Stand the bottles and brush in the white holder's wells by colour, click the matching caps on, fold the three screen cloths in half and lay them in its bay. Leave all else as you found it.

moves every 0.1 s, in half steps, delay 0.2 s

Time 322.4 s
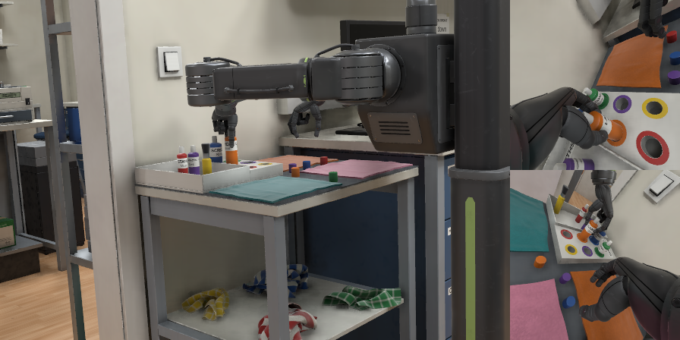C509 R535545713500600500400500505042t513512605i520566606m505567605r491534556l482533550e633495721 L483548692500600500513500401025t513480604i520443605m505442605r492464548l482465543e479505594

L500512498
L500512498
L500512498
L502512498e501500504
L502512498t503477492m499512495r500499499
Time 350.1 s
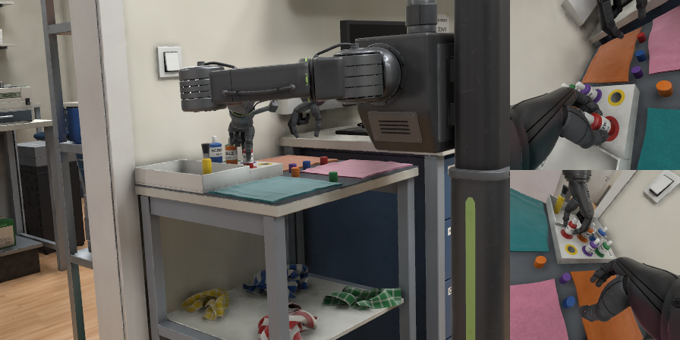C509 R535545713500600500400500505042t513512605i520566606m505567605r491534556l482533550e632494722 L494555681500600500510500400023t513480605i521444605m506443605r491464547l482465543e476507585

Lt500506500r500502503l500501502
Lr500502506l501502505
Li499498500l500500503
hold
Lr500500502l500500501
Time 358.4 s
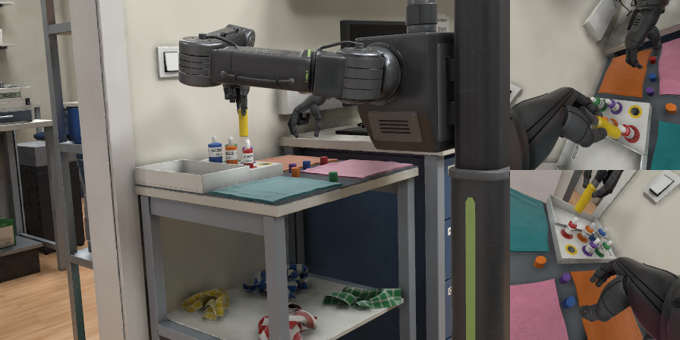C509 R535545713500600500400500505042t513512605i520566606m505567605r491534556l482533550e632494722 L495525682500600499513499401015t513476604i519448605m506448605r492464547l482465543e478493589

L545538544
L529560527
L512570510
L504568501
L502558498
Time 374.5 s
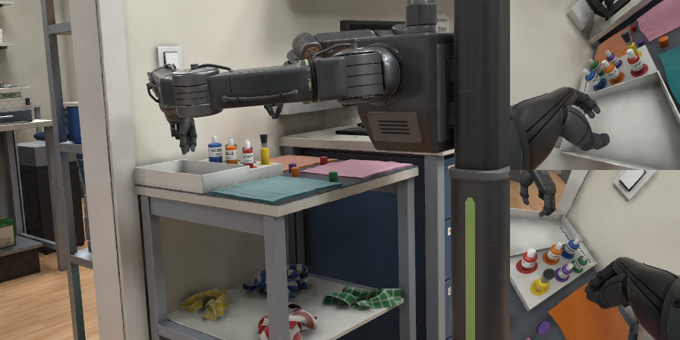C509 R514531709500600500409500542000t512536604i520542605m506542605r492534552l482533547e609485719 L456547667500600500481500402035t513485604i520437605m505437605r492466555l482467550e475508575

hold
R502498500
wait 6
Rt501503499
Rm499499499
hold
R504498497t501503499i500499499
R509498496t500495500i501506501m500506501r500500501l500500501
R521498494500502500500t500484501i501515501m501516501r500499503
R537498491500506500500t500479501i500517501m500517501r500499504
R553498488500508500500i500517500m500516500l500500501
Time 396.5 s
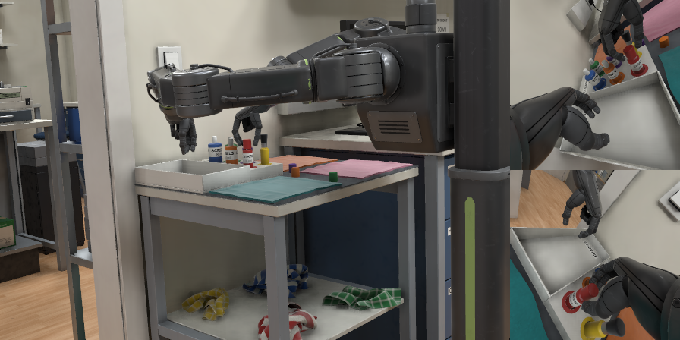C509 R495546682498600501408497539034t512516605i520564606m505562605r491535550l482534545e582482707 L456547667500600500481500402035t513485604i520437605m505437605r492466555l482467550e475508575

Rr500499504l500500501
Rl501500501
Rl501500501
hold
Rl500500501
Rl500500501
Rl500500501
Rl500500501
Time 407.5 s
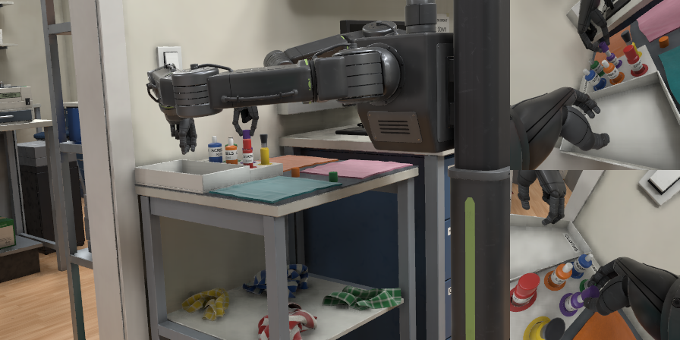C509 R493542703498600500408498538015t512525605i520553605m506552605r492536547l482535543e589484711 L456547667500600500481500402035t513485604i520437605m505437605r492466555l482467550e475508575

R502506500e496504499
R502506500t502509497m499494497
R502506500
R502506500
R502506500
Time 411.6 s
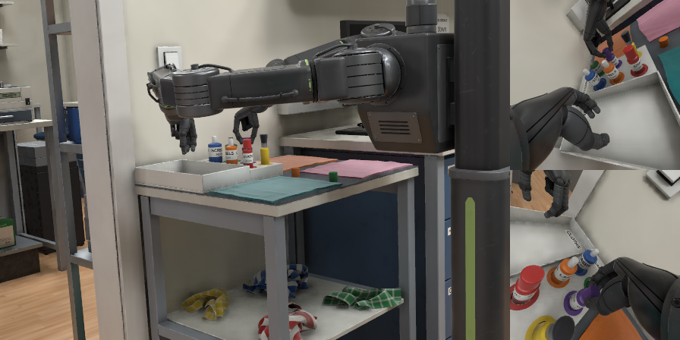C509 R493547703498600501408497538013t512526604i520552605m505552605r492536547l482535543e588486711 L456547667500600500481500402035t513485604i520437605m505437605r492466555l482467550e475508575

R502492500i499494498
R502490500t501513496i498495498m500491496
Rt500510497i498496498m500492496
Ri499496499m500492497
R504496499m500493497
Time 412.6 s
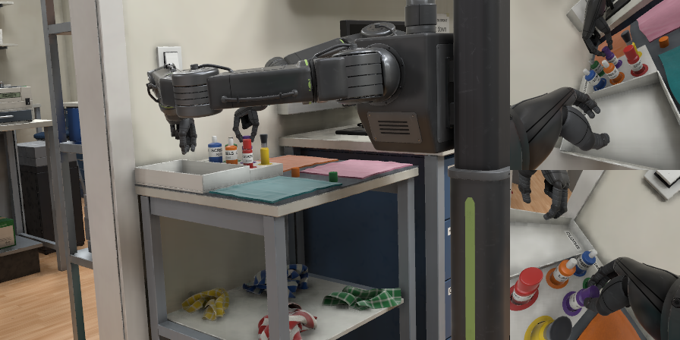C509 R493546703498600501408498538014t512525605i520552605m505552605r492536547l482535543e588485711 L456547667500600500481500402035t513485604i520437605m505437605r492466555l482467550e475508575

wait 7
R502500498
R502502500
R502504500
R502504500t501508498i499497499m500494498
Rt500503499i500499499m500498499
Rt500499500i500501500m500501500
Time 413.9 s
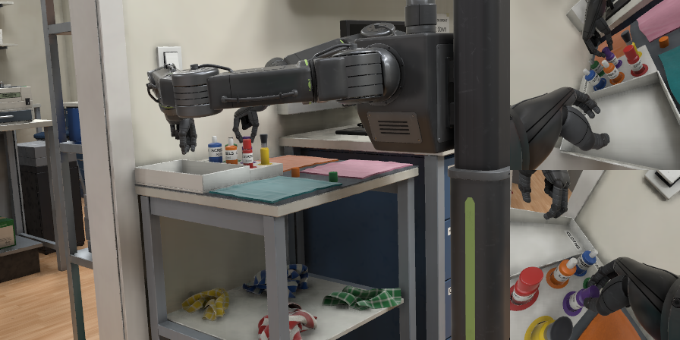C509 R493546703498600501408498538014t512525605i520552605m505552605r492536547l482535543e588485711 L456547667500600500481500402035t513485604i520437605m505437605r492466555l482467550e475508575

R504500499t500499500i500501500m500502500
Rt500498500i500502500m500502500
Rt500498500i500503500m500502500
Rt500495500i500506500m500506500r500499501l500499501
Rt500492500i500509500m500509500r500500503
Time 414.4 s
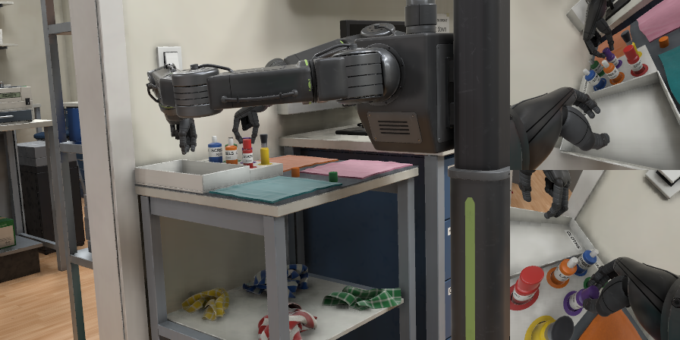C509 R493547703498600501408498538019t512523605i520555605m505555605r492536547l482535543e588485711 L456547667500600500481500402035t513485604i520437605m505437605r492466555l482467550e475508575

Rm500508500r500499503l500498504
Rr500499506l500499503
Rl501498503
Rr500499504l501500504
Rr500499502
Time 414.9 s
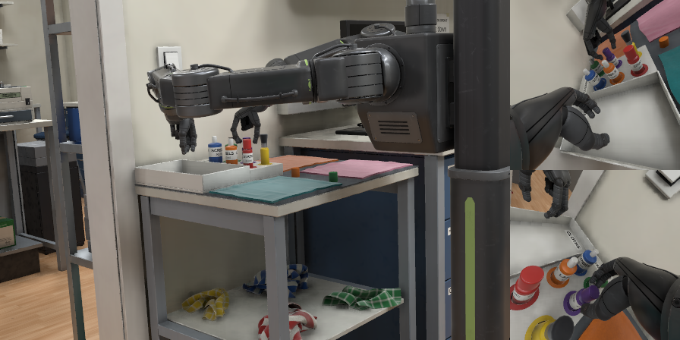C509 R493547703498600501408498538036t512515605i520564605m505564605r492534553l482533546e588485711 L456547667500600500481500402035t513485604i520437605m505437605r492466555l482467550e475508575

hold
Rr500500501l500500501
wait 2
R502492500
R502482500
R502466500
R504452497
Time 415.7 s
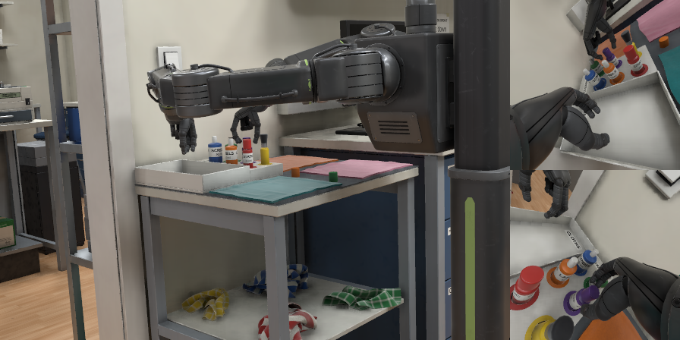C509 R493546703498600501408498538036t512515605i520564605m505564605r492534555l482533550e588485711 L456547667500600500481500402035t513485604i520437605m505437605r492466555l482467550e475508575

R509440494
R520436488
R539448478
R557470467500500498500
R568486461
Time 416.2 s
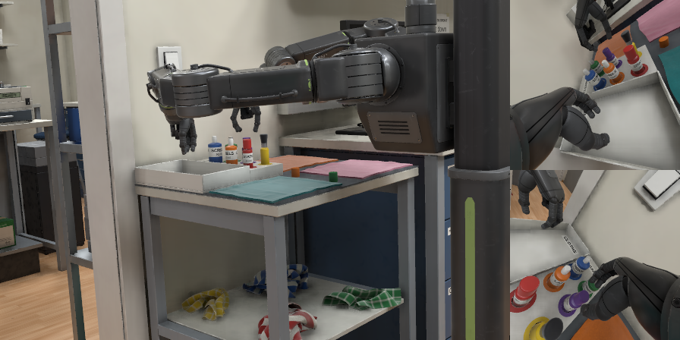C509 R495536702497600501408497538037t512515605i520564605m505564605r492534555l482533550e591480711 L456547667500600500481500402035t513485604i520437605m505437605r492466555l482467550e475508575

R573496458
R575500455e545482510
R577500455498502498500
R577500455497502496500
R575502455
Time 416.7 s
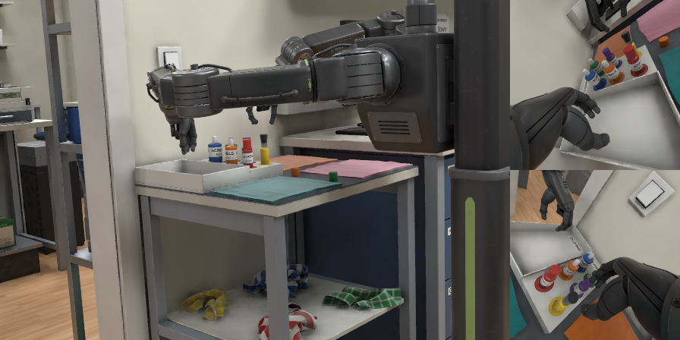C509 R508533694498600501408498539037t512515605i520564605m505564605r492534555l482533550e601476714 L456547667500600500481500402035t513485604i520437605m505437605r492466555l482467550e475508575

R571512458499500496500
R566526461
R549548470
R531566480
R514578489e483534509
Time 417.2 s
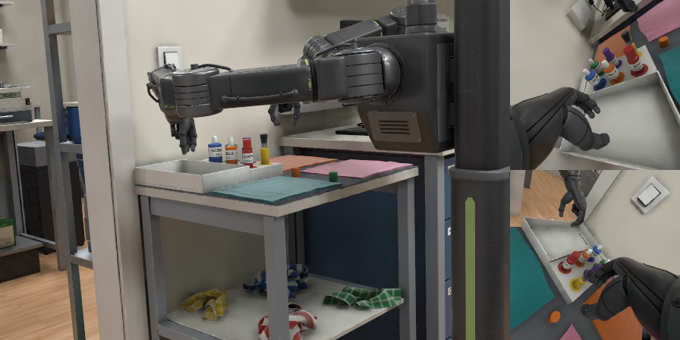C509 R522536686499600501408499539037t512515605i520564605m505564605r492534555l482533550e608475715 L456547667500600500481500402035t513485604i520437605m505437605r492466555l482467550e475508575

R507584495e477540508
R504584497e475542507
R502580498
R502574498
R502564498
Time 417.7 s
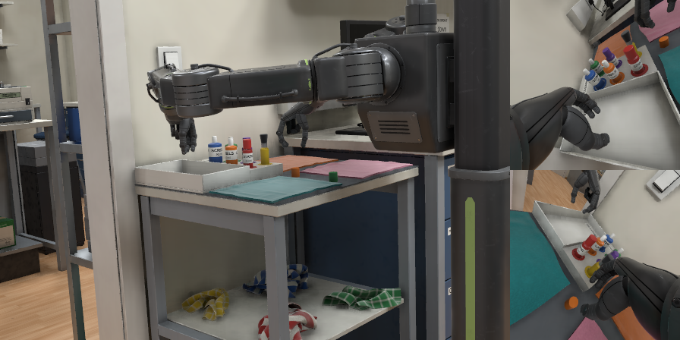C509 R525552684500600500408500539037t512515605i520564605m505564605r492534555l482533550e605483717 L456547667500600500481500402035t513485604i520437605m505437605r492466555l482467550e475508575

R504554499
R502542500
R502532500
R502522500
hold
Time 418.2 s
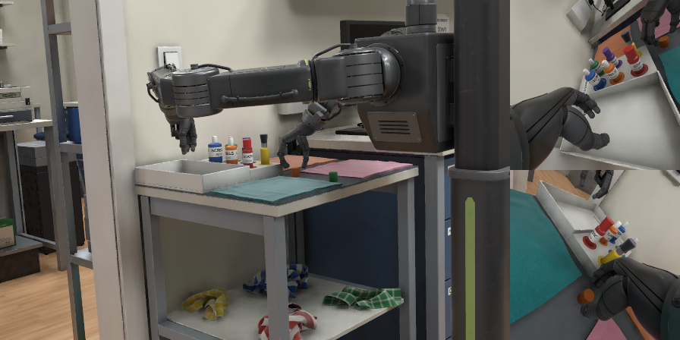C509 R525564684500600500408500539037t512515605i520564605m505564605r492534555l482533550e602491718 L456547667500600500481500402035t513485604i520437605m505437605r492466555l482467550e475508575

hold
Rm500501500
hold
Rt501506500i499496500m500495500
hold
Ri500496500
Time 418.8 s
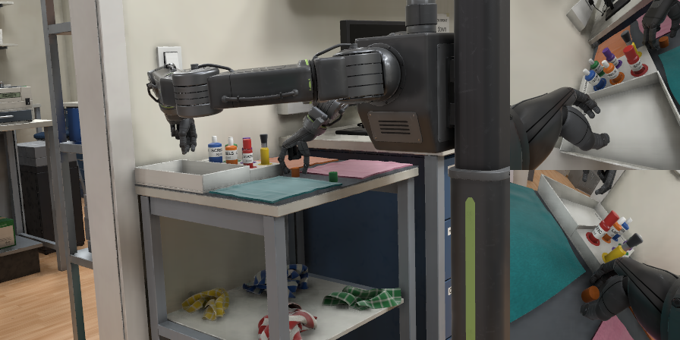C509 R525566684500600500408499539035t512515605i520563605m506562605r492534555l482533550e602492718 L456547667500600500481500402035t513485604i520437605m505437605r492466555l482467550e475508575

Rt500505500i500496500m500495500
Rt500505500i500496500m500495500
Rt500505500i500496500m500495500
Rt500505500i500496500m500495500
Rt500505500i500496500m500495500
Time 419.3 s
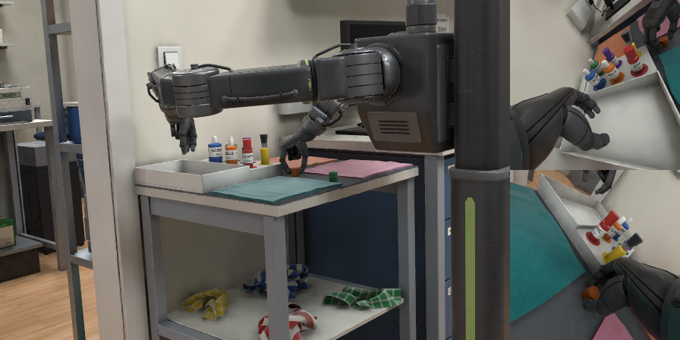C509 R525566684500600500408500539019t513524605i520557605m505554605r492534555l482533550e601492718 L456547667500600500481500402035t513485604i520437605m505437605r492466555l482467550e475508575

Rt500500499i500496501m500500499
Ri500496500m500501499
Rt500507498i500499499m500496498
Rt501512497i499498498m500494498r500500498l500500498
Rt501511498i499499499m500495499
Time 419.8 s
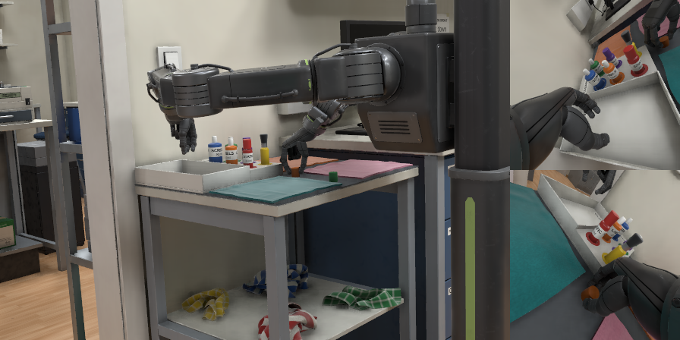C509 R525566684500600500408500539017t513523604i520553606m506553605r492534555l482533550e602492718 L456547667500600500481500402035t513485604i520437605m505437605r492466555l482467550e475508575

Ri499497499m499495499r500500497
Rt500509498l501500498
Ri500495499m499494498r500500498
Rm500494498r500500498l501501498
hold
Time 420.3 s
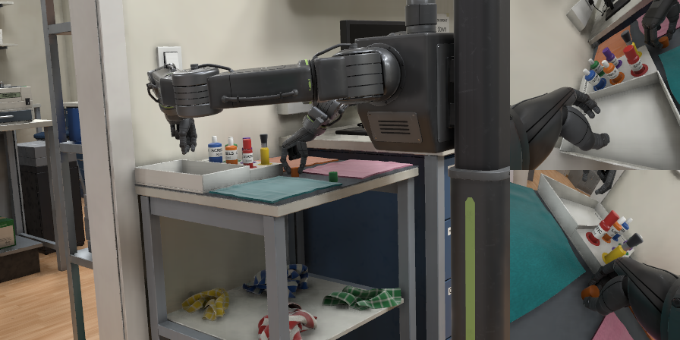C509 R525566684500600500408500539015t513526605i520554605m505553606r492534552l483533547e601492718 L456547667500600500481500402035t513485604i520437605m505437605r492466555l482467550e475508575

Ri499496499r500500498l500500498
hold
Rr500500498l500500498
R502496500
R502488500
R502476500
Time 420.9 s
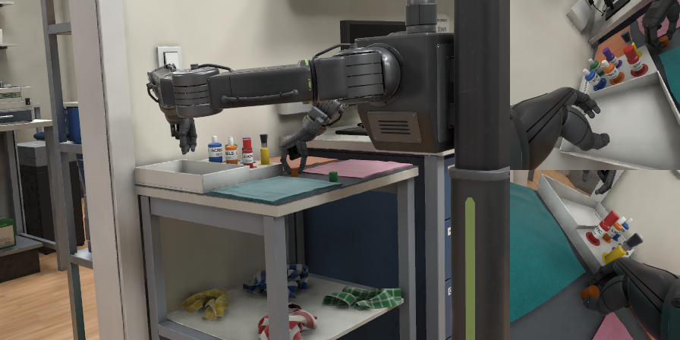C509 R525566684500600500408500539015t513526605i520554605m505552605r492534549l482533544e602492718 L456547667500600500481500402035t513485604i520437605m505437605r492466555l482467550e475508575

R502464498r499501499l500501499
R502450498
R502436500
R502424500
R500418500r500501499e519448490
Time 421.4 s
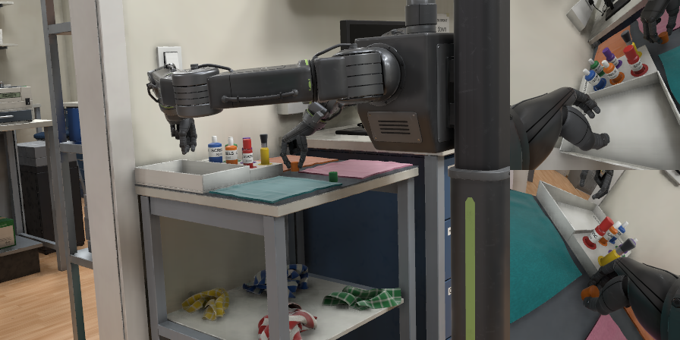C509 R525560684500600500408500539015t513526605i520554605m505552606r491534548l482534543e603487718 L456547667500600500481500402035t513485604i520437605m505437605r492466555l482467550e475508575

R500416500e518448488
R500414500e518450486
R498414500e518454486
R494416501
R474430505498500498500
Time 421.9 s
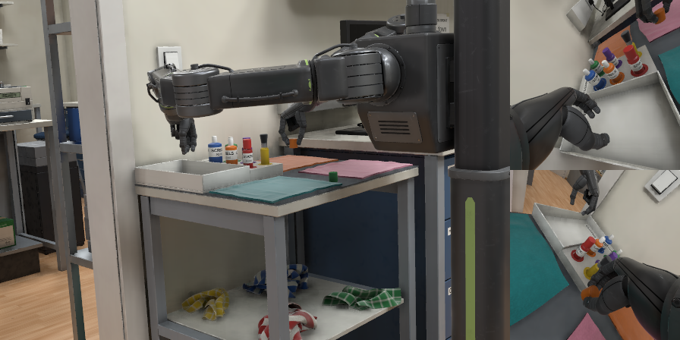C509 R525543684500600500408500539015t513526605i520554605m505552606r491535547l482534543e608477716 L456547667500600500481500402035t513485604i520437605m505437605r492466555l482467550e475508575

R453448509
R433470513
R423486514
R421496515t500510497m500493497r500501500
R419498515t500512497i499495499
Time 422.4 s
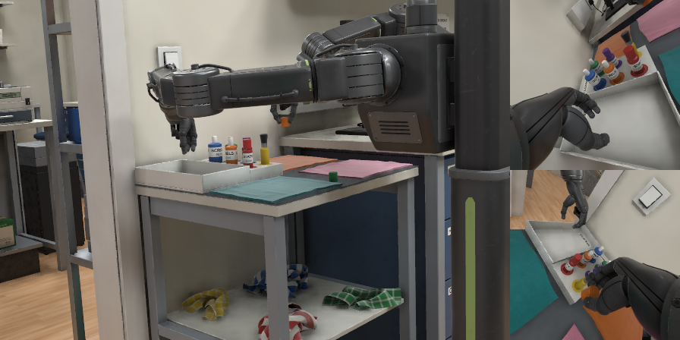C509 R516532686501600499408501539015t513526605i520554605m505552606r491535547l482534543e602473713 L456547667500600500481500402035t513485604i520437605m505437605r492466555l482467550e475508575

R419500515t500513496i499495498m500492496l500501500
R419500515
R419500515
R421500515
R426502516
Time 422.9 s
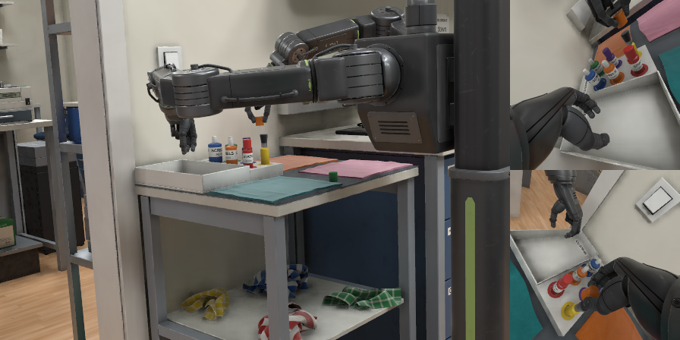C509 R499531689501600499408502539014t513526605i520553605m506552605r492536547l482535543e589476708 L456547667500600500481500402035t513485604i520437605m505437605r492466555l482467550e475508575

R434504515
R447512512
R463522507
R478530504
R490532502e485516495
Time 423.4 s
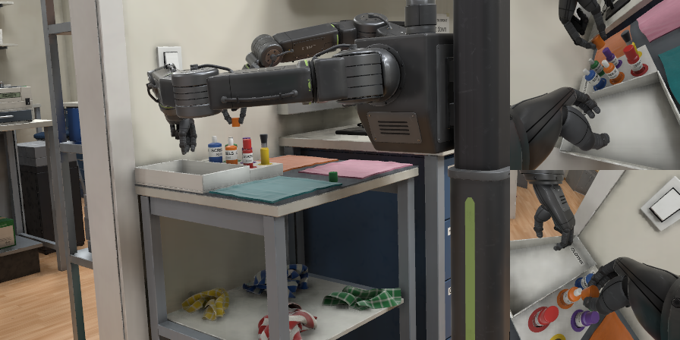C509 R485532692501600499408502539014t513526605i520553605m506552605r492536547l482535543e579480703 L456547667500600500481500402035t513485604i520437605m505437605r492466555l482467550e475508575

R498526502e491510498
R502518500
R504510499
hold
hold
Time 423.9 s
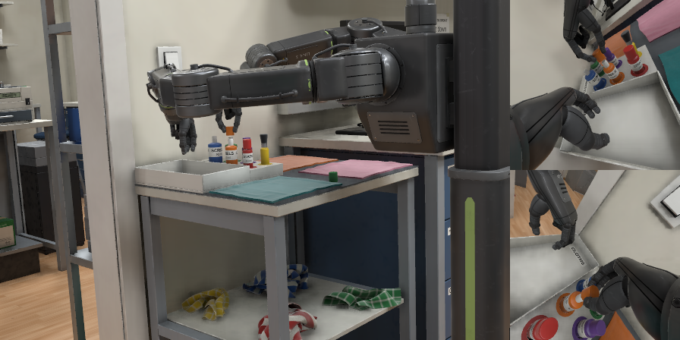C509 R483538692501600499408501539014t513526605i520553605m506552605r492536547l482535543e577482703 L456547667500600500481500402035t513485604i520437605m505437605r492466555l482467550e475508575

hold
hold
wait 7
R502500500502500502500
hold
R504500499503500504500
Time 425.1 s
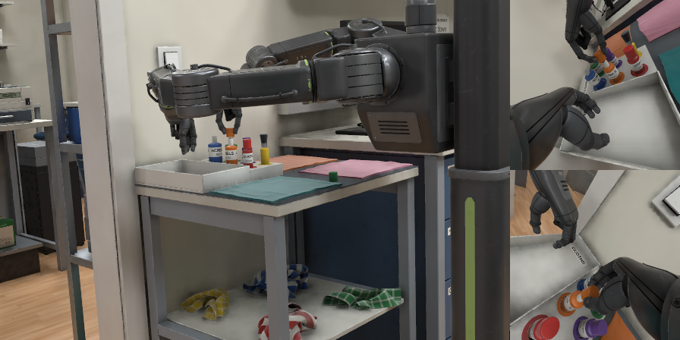C509 R483538692500600499408501539014t513526605i520553605m506552605r492536547l482535543e577482703 L456547667500600500481500402035t513485604i520437605m505437605r492466555l482467550e475508575

hold
hold
R504500497502498502500
R502500498503500504500
hold
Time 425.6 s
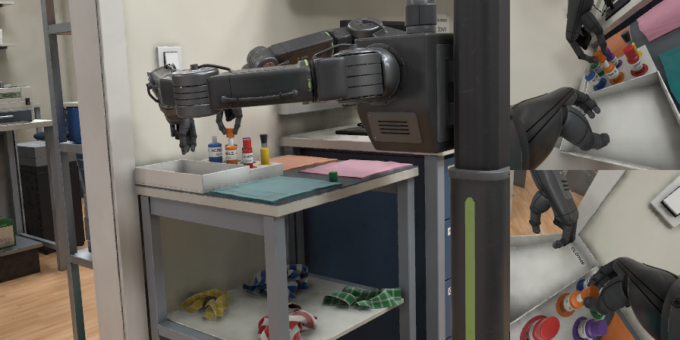C509 R483539692499600501408499539014t513526605i520553605m506552605r492536547l482535543e577482703 L456547667500600500481500402035t513485604i520437605m505437605r492466555l482467550e475508575

R502500500501500504500
R504502499
R504504499500500502500
R504506499
R504506499
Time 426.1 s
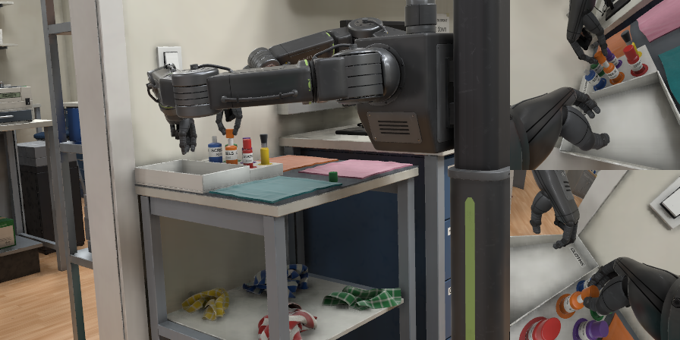C509 R483539692497600502408496539014t513526605i520553605m506552605r492536547l482535543e578482703 L456547667500600500481500402035t513485604i520437605m505437605r492466555l482467550e475508575

R502506500
R502506500
R502506500
R504506499
R504506499
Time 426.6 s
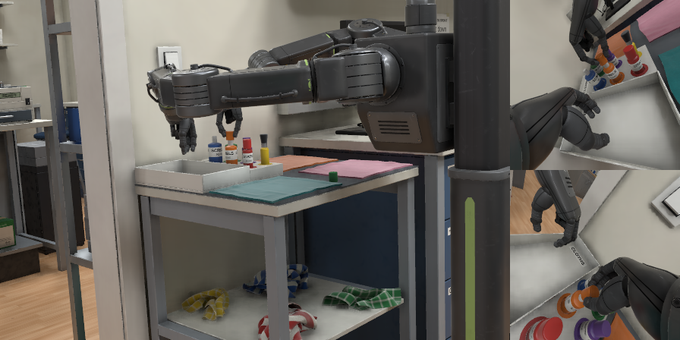C509 R482541692497600502408496539014t513526605i520553605m506552605r492536547l482535543e577482703 L456547667500600500481500402035t513485604i520437605m505437605r492466555l482467550e475508575

R504506499
R504508499
R502508500
R502508500
R502506502
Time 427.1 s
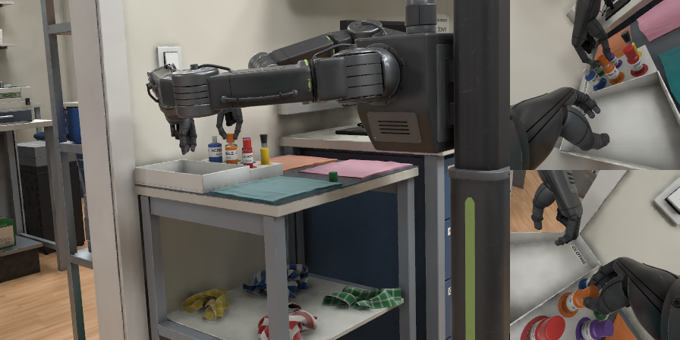C509 R483542692497600502408496539014t513526605i520553605m506552605r492536547l482535543e577483703 L456547667500600500481500402035t513485604i520437605m505437605r492466555l482467550e475508575

R504506501
R504506501
R504506499
R502506500
R502506500
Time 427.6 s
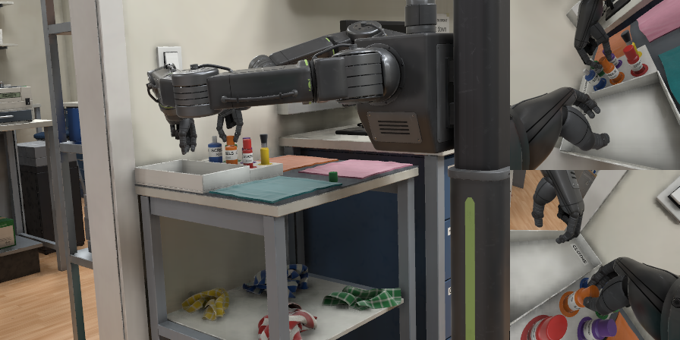C509 R483544692497600502408496539014t513526605i520553605m506552605r492536547l482535543e577484704 L456547667500600500481500402035t513485604i520437605m505437605r492466555l482467550e475508575

hold
R502498500
hold
hold
hold
hold
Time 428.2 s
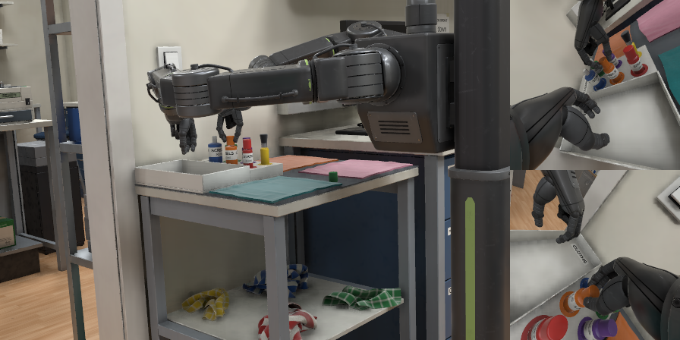C509 R483544692497600502408496539014t513526605i520553605m506552605r492536547l482535543e577484704 L456547667500600500481500402035t513485604i520437605m505437605r492466555l482467550e475508575

hold
R504502499t501517495i499494499m499489495
R504506499t502523491i499490497m499486493
R502510502
R502512502t502523491
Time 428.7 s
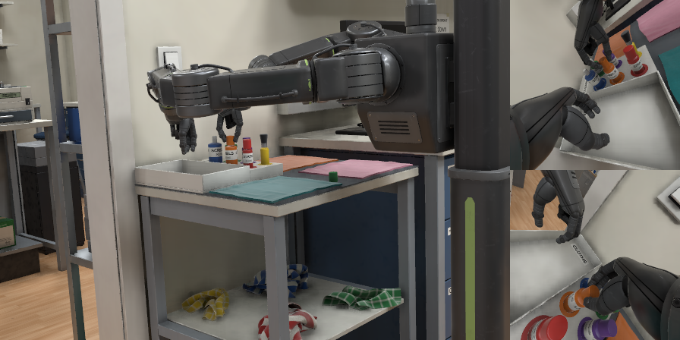C509 R483544692497600502408496539014t513526605i520553605m505552605r492536547l482535543e577484704 L456547667500600500481500402035t513485604i520437605m505437605r492466555l482467550e475508575

hold
hold
R502510500
hold
hold
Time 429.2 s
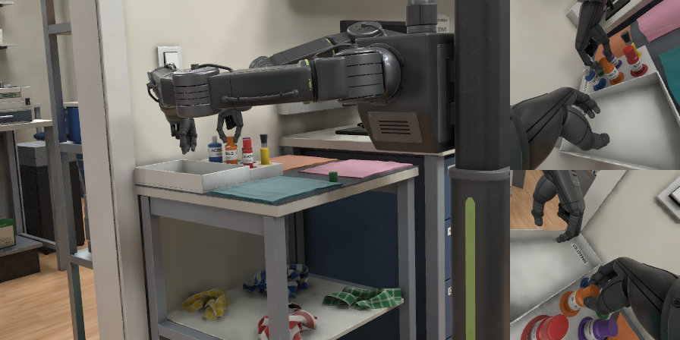C509 R483544692496600502408496539013t513526604i521553605m506552604r492536547l482535543e577485704 L456546667500600500481500402035t513485604i520437605m505437605r492466555l482467550e475508575

hold
hold
R502512500
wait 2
R502502500t502522492i498491497m499487494
R502506500t502520493i498492497m499488494
R502502500t502518494i498493498m499488495
R502500500t502517494m499489495
R504496499t502517495i499494498
R502494500t501516495
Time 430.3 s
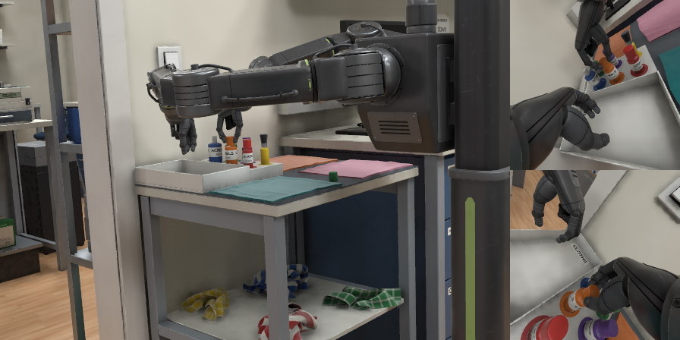C509 R482544692497600502408496539014t513526605i520553605m506552605r492536547l482535543e577484704 L456547667500600500481500402035t513485604i520437605m505437605r492466555l482467550e475508575

R502492500m499490495
Rt500511497i499496499m499493497r500500499
hold
Rm500493497
hold
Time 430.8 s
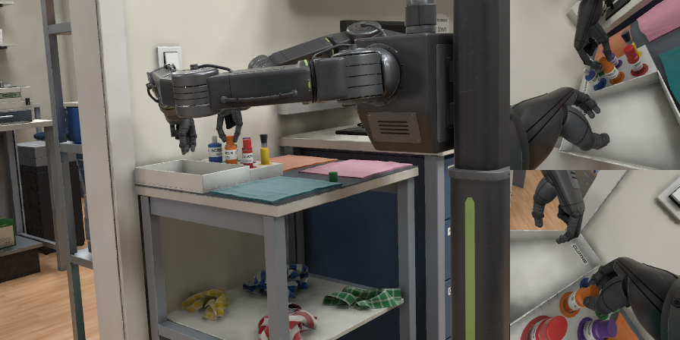C509 R482544692497600502408496539014t513526605i520553605m505551604r492536547l482535543e577484703 L456547667500600500481500402035t513485604i520437605m505437605r492466555l482467550e475508575

hold
hold
hold
hold
hold
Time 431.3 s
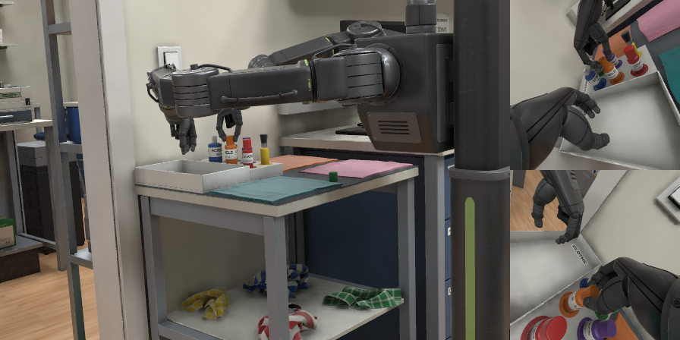C509 R482543692497600502408496539014t513526605i520554605m505551605r492536547l482535543e577484703 L456547667500600500481500402035t513485604i520437605m505437605r492466555l482467550e475508575

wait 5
R504500499
R504502499
Rt500508498i499497499m500495498
R502502502t500503500i500499500m500498500
Rt500499500i500501500m500501500
Rt500499500m500501500
Rt500498500i500502500m500502500
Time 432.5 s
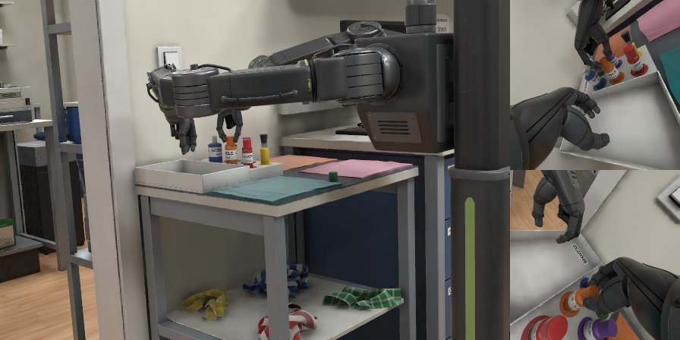C509 R482544692497600502408496539016t513524605i520554605m505552605r492536547l482535543e577484704 L456547667500600500481500402035t513485604i520437605m505437605r492466555l482467550e475508575

Rt500498500i500503500m500502500
Rt500494500i500506500m500506500r500499501l500499501
Rt500491499i500509500m500509500l500500502
R504498499i500506500m500509500r500498505l500499503
Rr500499504l501498505
hold
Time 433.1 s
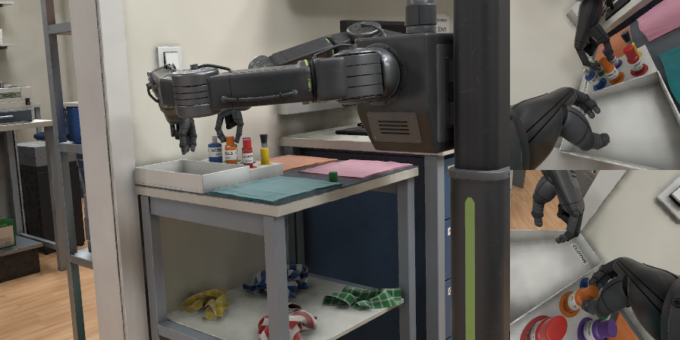C509 R482544692497600502408496539031t513517605i520562605m505560605r492535548l482535544e577484704 L456547667500600500481500402035t513485604i520437605m505437605r492466555l482467550e475508575

Rr500501503l500500502
Rr500500503l500500501
Rr500500503l500500502
hold
Rt500501500
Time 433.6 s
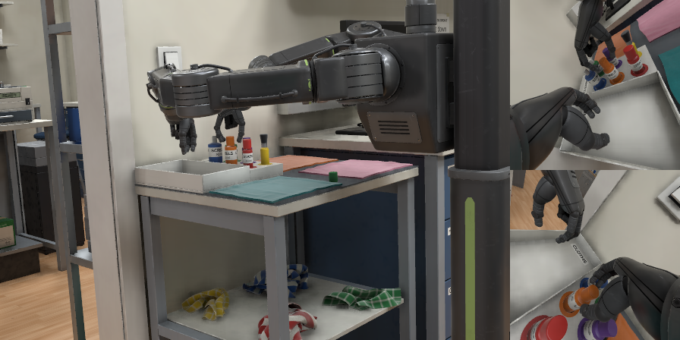C509 R482544692497600502408496539037t513514604i520564605m505564605r492534554l482533548e577484704 L456547667500600500481500402035t513485604i520437605m505437605r492466555l482467550e475508575

Rr500500501
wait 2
R502492500
R504482499
R504466499
R506452497500498500500
R519444492500494500500
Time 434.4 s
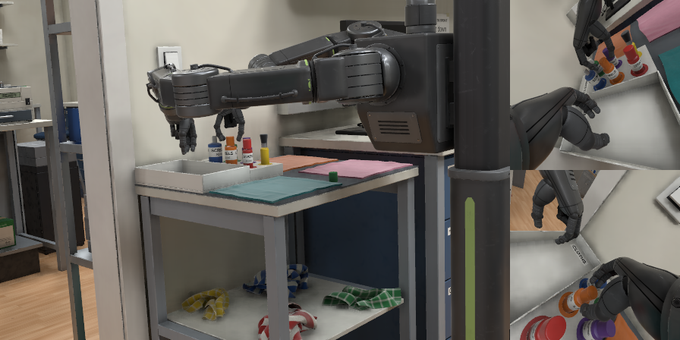C509 R483542692497600502408496539036t513515604i520564605m505564605r492534555l482533550e577483704 L456547667500600500481500402035t513485604i520437605m505437605r492466555l482467550e475508575

R536444485500488500500
R556460475500480498500
R573478468499474496500
R582494462499470496500
R586502461497470496500
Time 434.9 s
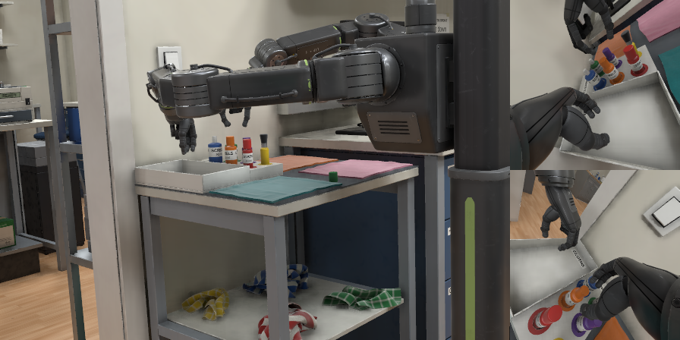C509 R490533689497600502405497530036t513515604i520564605m505564605r492534555l482533550e585478707 L456547667500600500481500402035t513485604i520437605m505437605r492466555l482467550e475508575

R586506459497468496500
R586508459497470496500e560496525
R586512459499468496500e557500524
R586516457499470496500
R584520458499470496500
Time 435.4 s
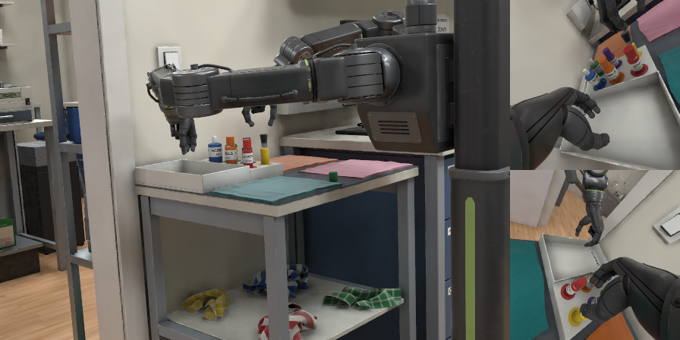C509 R507534681498600501400498509036t513515604i520564605m505564605r492534555l482533550e598477713 L456547667500600500481500402035t513485604i520437605m505437605r492466555l482467550e475508575

R584524458497470496500
R582528458498470498500
R582530458500470498500
R579532457500470498500
R579534457500470498500e541516513
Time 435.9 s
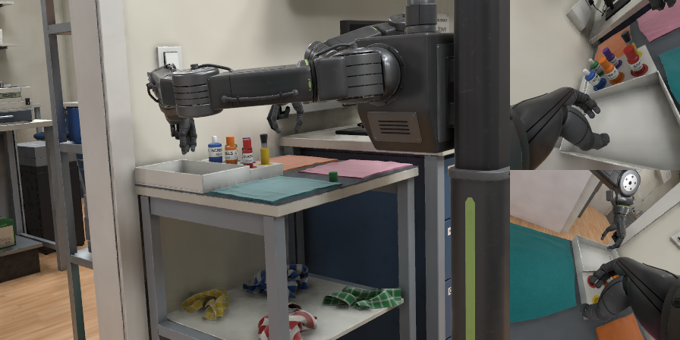C509 R524539673499600501401499488036t513515604i520564605m505564605r492534555l482533550e608480717 L456547667500600500481500402035t513485604i520437605m505437605r492466555l482467550e475508575

R579534457500470498500e539516511
R579534457500470498500e539518511
R577536457500472498500e534522510
R572538460498474498500e530524509
R557542469498480498500
